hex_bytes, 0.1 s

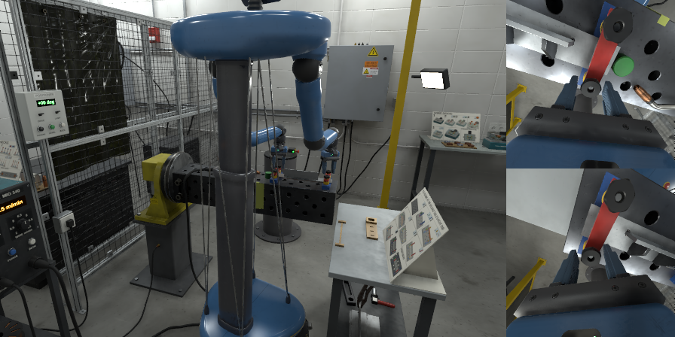R 448 572 1688, 0 100 0, -97 0 -24, 46. L 162 572 1782, 0 100 0, -99 0 15, 47. Base. Camera 791, 0 31 95, 100 -1 0

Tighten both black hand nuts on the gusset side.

8027FC80680180255B8177FC7FB8057FE80356580D800800800
